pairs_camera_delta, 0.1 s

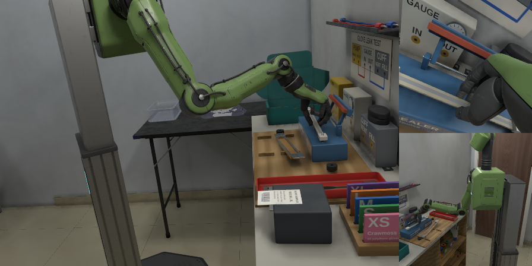R 379 -38 1148, 16 91 39, 95 -4 -30, 12, tips 15 33 124, 24 58 126, 6 61 125, -10 39 58. Base. Camera 1317, -12 -94 -31

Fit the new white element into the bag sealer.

position x=+1 y=+5 z=+2 rotation rx=+0.5 ry=+0.0 rz=-0.1 grip=-12 thumb thumb_x=+0 thumb_y=+13 thumb_z=-4 index index_x=-2 index_y=-8 index_z=-3 middle middle_x=+0 middle_y=-6 middle_z=-2 ring ring_x=+0 ring_y=+1 ring_z=+0 | base forward=+0 left=+0 turn_left=+0.0
